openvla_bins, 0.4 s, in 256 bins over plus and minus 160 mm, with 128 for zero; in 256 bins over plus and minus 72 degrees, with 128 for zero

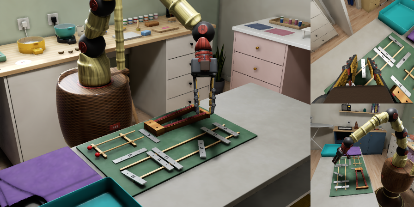R 175 18 1334, 0 99 -13, -100 0 4, 34. Base. Camera 789, -1 -90 -44

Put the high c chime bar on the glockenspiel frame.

129 149 139 128 128 128 66 128 128 128
